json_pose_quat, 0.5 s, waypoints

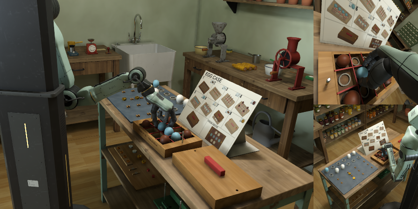R 69 -536 63, 0 0 -100, -19 -98 0, 38, tips 19 26 149, 31 84 150, 8 83 150, -14 52 68. Base. Camera -1223 -587 674, 93 6 -37, 8 -100 4
{"arm": {"position": [0.069, -0.536, 0.063], "rotation": [0.001, -0.995, 0.096, 0.000], "gripper": 0.038, "thumb": [0.019, 0.026, 0.149], "index": [0.031, 0.084, 0.150], "middle": [0.008, 0.083, 0.150], "ring": [-0.014, 0.052, 0.068]}, "base": [0.000, 0.000, 0.000]}

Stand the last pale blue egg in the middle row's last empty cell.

{"arm": {"position": [0.104, -0.540, 0.105], "rotation": [-0.001, -0.998, 0.070, 0.000], "gripper": 0.047, "thumb": [0.020, 0.023, 0.149], "index": [0.031, 0.089, 0.150], "middle": [0.008, 0.089, 0.149], "ring": [-0.014, 0.048, 0.079]}}
